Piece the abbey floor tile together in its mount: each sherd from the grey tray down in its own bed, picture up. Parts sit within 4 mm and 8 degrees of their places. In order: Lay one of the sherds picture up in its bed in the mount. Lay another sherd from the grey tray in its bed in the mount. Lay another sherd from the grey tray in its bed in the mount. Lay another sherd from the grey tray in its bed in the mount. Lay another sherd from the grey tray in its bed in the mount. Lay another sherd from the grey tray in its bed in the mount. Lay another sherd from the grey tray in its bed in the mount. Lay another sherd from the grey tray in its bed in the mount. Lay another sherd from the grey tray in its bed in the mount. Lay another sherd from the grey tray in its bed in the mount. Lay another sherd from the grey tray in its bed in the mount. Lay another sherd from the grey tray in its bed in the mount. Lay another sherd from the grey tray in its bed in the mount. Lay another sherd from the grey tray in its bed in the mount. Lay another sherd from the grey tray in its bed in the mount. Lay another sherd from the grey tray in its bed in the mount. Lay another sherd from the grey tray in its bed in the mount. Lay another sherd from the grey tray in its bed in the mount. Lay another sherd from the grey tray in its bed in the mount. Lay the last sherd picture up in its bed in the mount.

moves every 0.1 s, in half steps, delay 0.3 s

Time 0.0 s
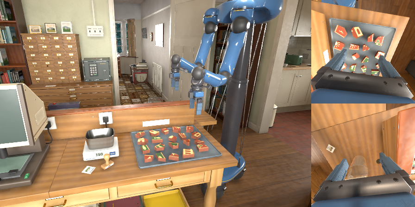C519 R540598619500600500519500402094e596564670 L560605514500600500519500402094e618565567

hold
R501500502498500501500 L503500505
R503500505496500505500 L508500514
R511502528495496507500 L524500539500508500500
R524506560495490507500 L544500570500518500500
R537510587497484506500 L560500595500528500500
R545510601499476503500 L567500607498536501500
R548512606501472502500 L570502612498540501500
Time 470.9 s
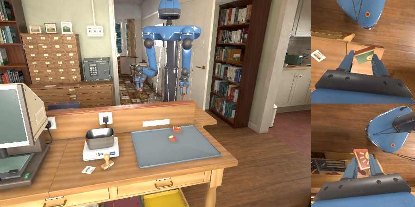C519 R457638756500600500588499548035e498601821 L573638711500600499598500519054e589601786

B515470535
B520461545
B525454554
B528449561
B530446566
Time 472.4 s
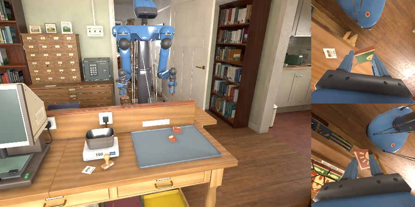C519 R421638690500600501548499588035e420601767 L543638715501600500572500569054e515601787

hold
hold
hold
hold
hold
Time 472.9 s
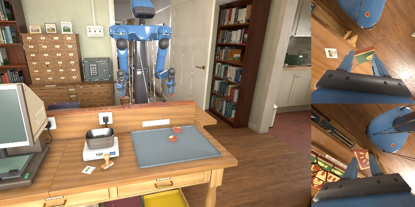C519 R421637686500600500545500589035e417601763 L542638716500600499570500571054e511601786

hold
hold
hold
hold
R504498491497500499500
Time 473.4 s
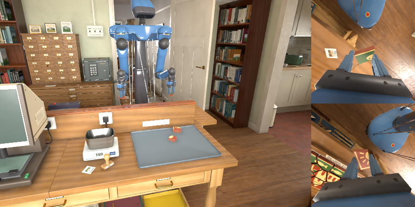C519 R420638686500600500545500589035e416601763 L542638715500600499570500572054e511601786

R510500476496498500500
R525502447496490500500
R539502418496482500500
R548500397497476499500
R552500388497470499500
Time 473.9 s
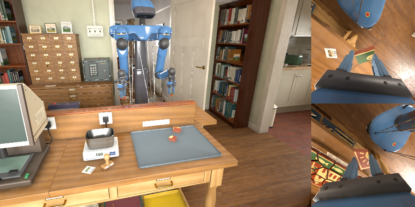C519 R422638683500600498544502590035e416602761 L542638715500600499570500572054e511601786

R553500386497466499500
R554500387500466500500
R554500387503466501500
R554500387503468501500
R553502390503468501500
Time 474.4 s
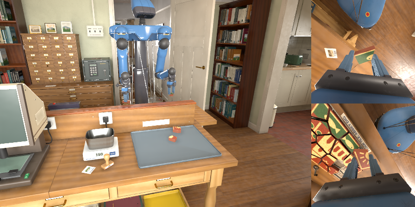C519 R437638650501600497515503599035e420605726 L542638715500600499570500572054e511601786

R550506396503470501500
R543514409500480500500
R534520426500490500500
R519520455
R508516482497498499500
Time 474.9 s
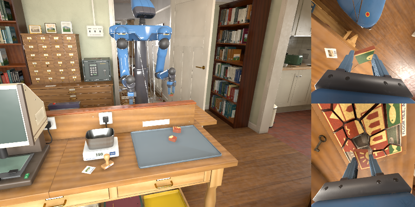C519 R451640621500600501488499599035e429597696 L542638715500600499570500572054e511601786

R501512497
hold
hold
R500500500
hold
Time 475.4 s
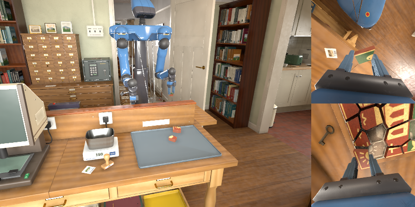C519 R454644615500600500486500599035e431594691 L542638715500600499570500572054e511601786

hold
hold
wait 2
R500508500
R500518500
R498522501
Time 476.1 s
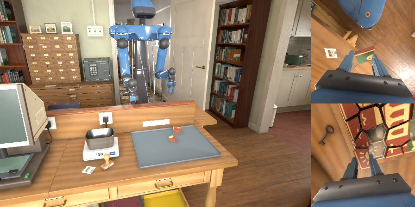C519 R454644615500600500486500599035e431594691 L542638715500600499570500572054e511601786

R498520501
R500520500500502500500
R500518500
R500512500
R499508503
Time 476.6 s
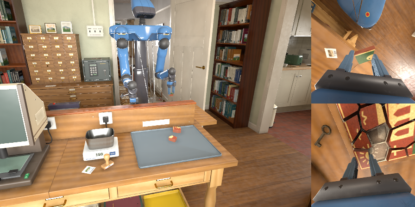C519 R454649615500600500486500599035e431594692 L542638715500600499570500572054e511601786

hold
R500502500
hold
hold
R500502500502500499510
R500502500502500499508
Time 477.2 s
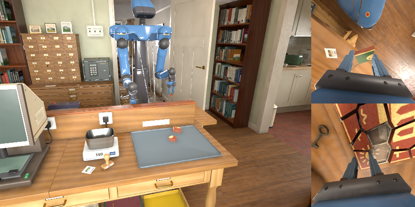C519 R454652615500600500487500599035e431594692 L542638715500600499570500572054e511601786

hold
hold
hold
hold
R500494500 L495498498
R501484502 L487498493
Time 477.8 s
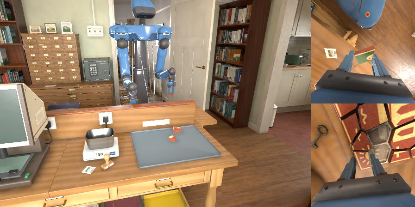C519 R454652615500600501487499599044e431594691 L542638715500600499570500572054e511601786

R494466506 L466500480500504500500
R486446512500504500500 L435500461498510501500
R462444530500522500500 L409500448496520500500
R431460557500548500500 L395500440496530500500
R410478576500568500500 L388498435497536502500
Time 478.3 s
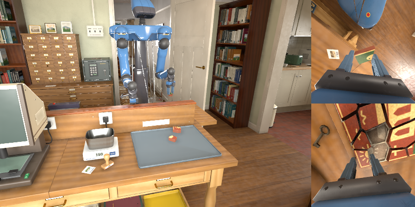C519 R453648615500600500487500599043e431594692 L538638713501600499571500571054e514601786

R404490579500580500500 L385498434497538502500
R403498577497584499500 L385498434497540502500
R406500578496586500500 L385500434497540504500
R406500578497586499500 L388500435499538503500
R404498579499586498500 L388498435500538500500
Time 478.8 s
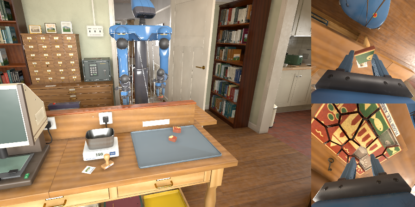C519 R435638631501600499534501594043e422602707 L510638697501600496587501549054e526605773

R404498579499586498500 L386498435500540500500
R403500580500586500500 L386498435502540499500
R404500582500584500500 L388498435503540498500
R405500581500582500500 L389498434505540497500
R412500572500568500500 L390500435503536498500
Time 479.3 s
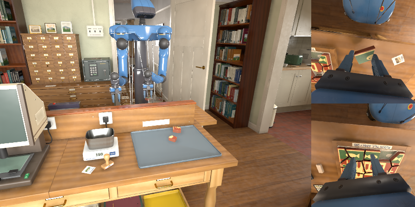C519 R410638652500600495591502541043e417606730 L479638680499600496599502514054e517605748

R423498564501546502500 L390502435500534500500
R442498548501524502500 L401506441499526503500
R467500527503510501500 L416512448499514503500
R485500511 L440516463498506501500
R495500503501500502500 L468516479
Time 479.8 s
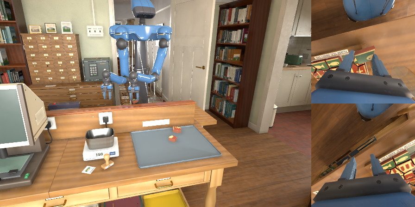C519 R384637674498600496597501475043e423605742 L446639661501600500597499476054e493592721

L488514491
R501500502 L498508497
hold
hold
hold
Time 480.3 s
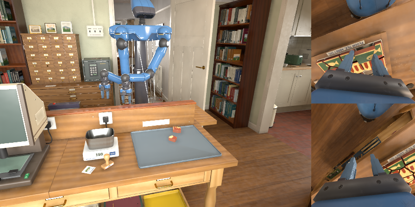C519 R381637676498600497596501473043e423605742 L435643654500600499596499472054e486586716

hold
hold
L500498500
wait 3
L500510500500502500500
L501518502
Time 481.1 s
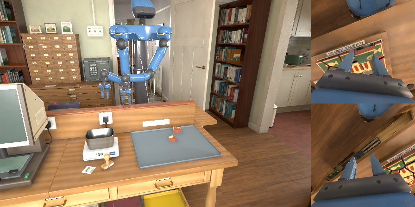C519 R381638676498600497596501473043e423605742 L435643654500600499596500472054e486586716

L501522502
L500520500
L498516501
L498510501
L500506500
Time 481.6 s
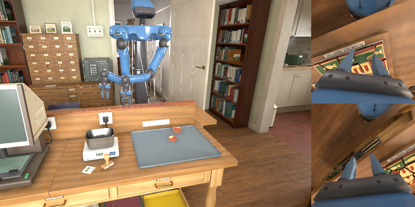C519 R381638676498600497596501473043e423605742 L435648654500600499596500471054e486586716

L500502500
L500500500
hold
hold
L500500500500500500510
L500500500500500500508
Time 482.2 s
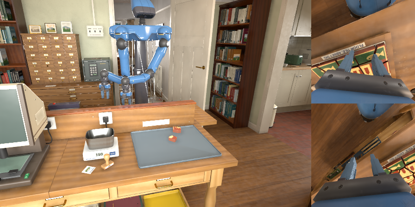C519 R381638676498600497596501473043e423605742 L434649654500600499596500471054e486586716

hold
hold
L501494502
L501484502
R504498500 L509470504
R512498498 L523456512500496500500
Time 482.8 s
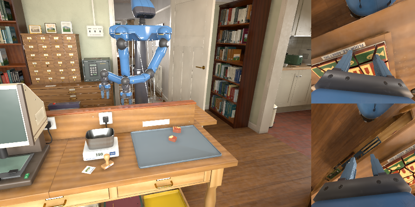C519 R381638676498600497596501473043e423605742 L434649654500600499596500471062e486585716

R533502493 L549456530500488500500
R562504488 L581468546502476499500
R585506492501502497500 L604484559502464499500
R599508502503506496500 L610494562500458500500
R601508517503520496500 L610500562498454501500
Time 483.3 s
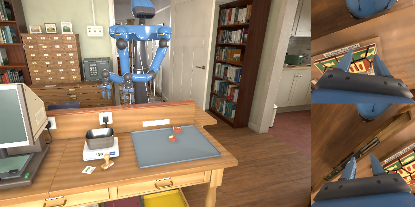C519 R388638674497600497596502473043e423605745 L445639660500600499598500481062e494593723

R596502536504538495500 L608500561498452501500
R582496548503546496500 L608500561497452504500
R564490549502540499500 L609500563497454502500
R543488540502526499500 L609500563498454501500
R523492524 L608500561500452500500
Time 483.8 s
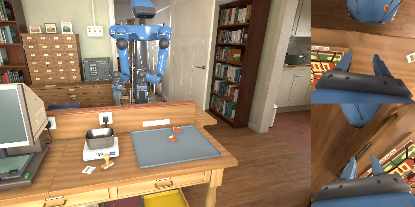C519 R412639679499600499589500454043e421604754 L472638675499600498598502518062e510603739

R510498510 L609500560500452500500
L609500560502454499500
L609500563503454498500
L609500563503452498500
L609498563503454498500
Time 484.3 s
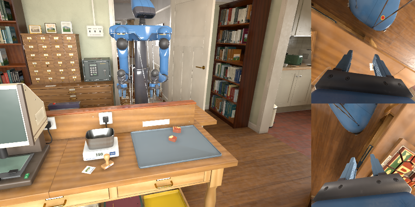C519 R421637686499600500581501441043e416601763 L504638693498600496578504562062e525605769

L609498563503458498500
L598500557503468498500
L584500547503480498500
L561500535503490498500
L534502520
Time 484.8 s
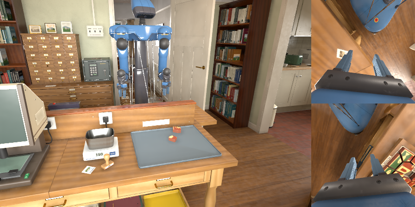C519 R420637686500600500581500441043e416601762 L531637709500600498551502586062e520602784

L517502509
hold
hold
hold
B499501498
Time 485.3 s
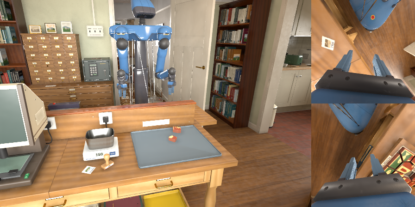C519 R420637686500600500581500441043e416601762 L542637715500600500545500589062e511601786

B495506491
B490513482
B485521473
B481527466
L505500504 B477532459
B475535455
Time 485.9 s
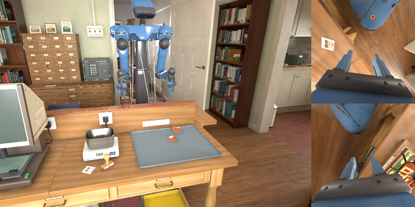C519 R420638691500600501578500438043e418601766 L542637715501600500548500588062e514601787

B474537452
B474537450
R502500499500502500500 B475537450
B476535453
B477532457
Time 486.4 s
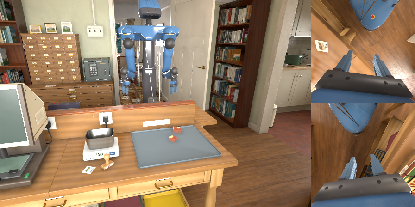C519 R424637717500600500567500426043e434601789 L549637720500600500562500578062e532601795

R499500498 B480528463
B484522471
R496500497 B489516479
B493508488
B498503495
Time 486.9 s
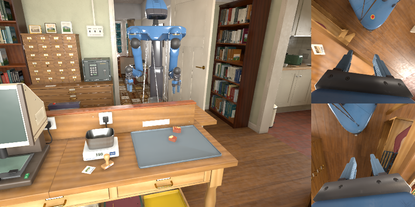C519 R433637741500600500552500415043e457601813 L557637723500600499575500567062e554601800

B499502498
B498506496
B496511493
B495516490
B494520488
